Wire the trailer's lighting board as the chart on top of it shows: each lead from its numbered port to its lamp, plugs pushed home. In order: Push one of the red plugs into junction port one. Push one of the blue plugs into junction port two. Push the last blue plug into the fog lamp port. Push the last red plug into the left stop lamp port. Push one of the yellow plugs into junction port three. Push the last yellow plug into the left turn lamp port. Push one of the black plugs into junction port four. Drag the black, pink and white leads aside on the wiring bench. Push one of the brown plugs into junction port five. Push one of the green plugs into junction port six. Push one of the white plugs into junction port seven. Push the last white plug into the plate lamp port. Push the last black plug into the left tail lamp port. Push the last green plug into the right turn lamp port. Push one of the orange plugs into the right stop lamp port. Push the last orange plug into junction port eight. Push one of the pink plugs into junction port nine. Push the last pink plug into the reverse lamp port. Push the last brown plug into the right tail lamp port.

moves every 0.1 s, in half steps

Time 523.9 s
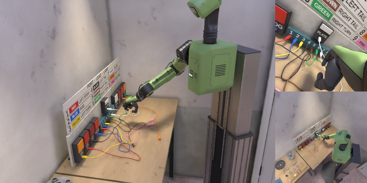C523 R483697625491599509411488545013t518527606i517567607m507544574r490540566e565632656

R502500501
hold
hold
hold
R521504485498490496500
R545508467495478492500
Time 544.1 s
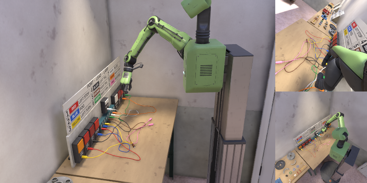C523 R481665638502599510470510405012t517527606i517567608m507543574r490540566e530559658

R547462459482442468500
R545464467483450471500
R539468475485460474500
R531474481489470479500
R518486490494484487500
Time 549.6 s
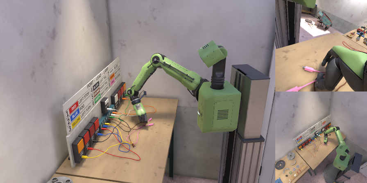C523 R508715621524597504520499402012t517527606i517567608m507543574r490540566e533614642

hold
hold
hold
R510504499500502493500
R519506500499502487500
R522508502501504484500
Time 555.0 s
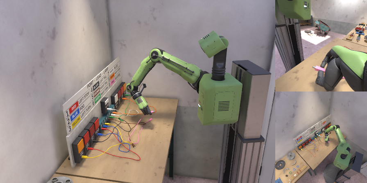C523 R517699622548588501513494401002t518533606i518557608m507543566r490541559e532606642

R502454501e500456500
R503454499e500456500
R503454499e500456500
R502456501e500456500
R502460501e498460499
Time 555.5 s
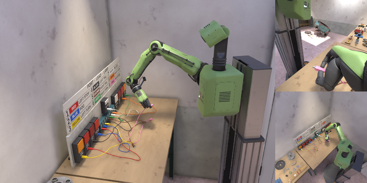C523 R517687622548588501513494401002t518533606i518557608m507543566r490541559e532594642

R502470501e497466498
hold
R500496500
hold
R498498499
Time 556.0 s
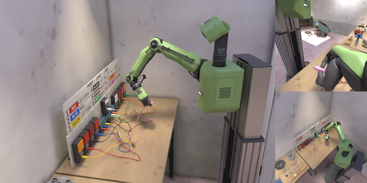C523 R517684622548588502513495401002t518533606i518557608m507543566r490541559e531589641

hold
Rt501503498m500501499r500501499
R493498500501504506500t501506496i501494497
R482498503504512512500t501509495i502491495
R469496504507524519500i502490495m500501499r500501499
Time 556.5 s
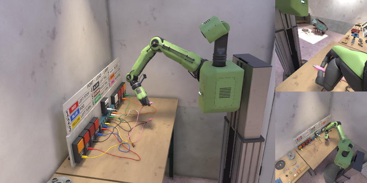C523 R514684622542591501507498400001t519534606i519557608m507544565r490542558e533588643

R455494507510534525500t500510495i502489495m500501498r500501498
R445492508510542530500
R440492509509548531500t500511494
R439492511507552530500t500512494i502489494
R440492512504554528500t501514492i503487492
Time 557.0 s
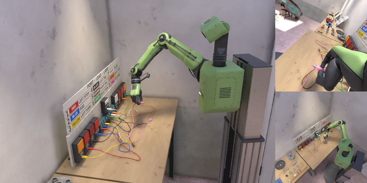C523 R497682625516599496464502407001t519534606i518556608m507545563r490543556e545584653

R444494514501556529500t501516490i503485490
R448496515499556528500t502518489i504483489
R453498515497556524500t502520487i504481487
R459500517496558521500t502521486i504480486
R465502518496558521500i505480485
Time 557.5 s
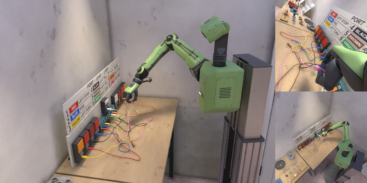C523 R483682629490599492422487439001t519534606i519556609m507545563r490543556e558589662

R473504521497556519500
R482504522498554518500
R488504523498552518500
R495500527499550516500
R501498529498548515500t501519487i504482487m500500499
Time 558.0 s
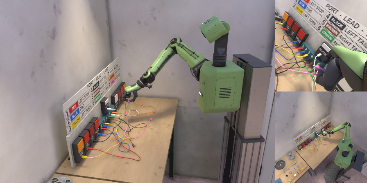C523 R479682636472596500405472484001t519535606i518556609m507545563r490543556e565597668

R507498530495546516500t502521485i505480485
R511498531493546515500
R515494533488546516500t501519487i504482487
R518492532484546518500t501517489i504484489
R519492531478546519500t501518488i504483488
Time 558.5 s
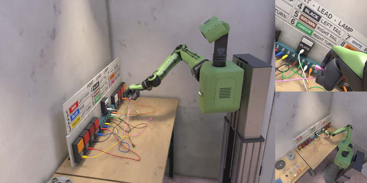C523 R482681645458591504414459529001t520535606i518556609m507545562r490543556e576610673

R518494528474546519500t501517489i504484489
R514496523468546520500t501519487i504482487
R508500517466544521500t502521485i505480485
R504504512464544520500
R497506508462544519500t501519487i504482487
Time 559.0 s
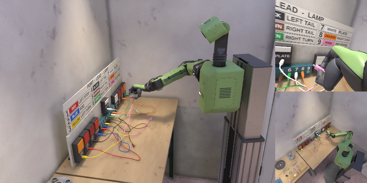C523 R485681650442581498445462574001t520535606i518556609m507545562r490543556e589639672

R487510506462544516500t501521485i505480485
R478514505462546512500t501519487i504482487
R470520507462548504500t500517489i503484489
R463524510463548498500t500515491i503486491r500500499
R458530514464546489500t499511493i502489493
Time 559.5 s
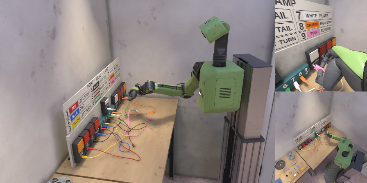C523 R477687651436577497486492599001t520535606i519556609m507545562r490543555e581674652

R455536519465546480500t500512492i502488492
R453542518467542474500t500515491i503486491
R454546516466538467500t501517490i504484489
R463542514468534461500t501519488i504482487r500500501
R470532510469528459500t502521486i505480485
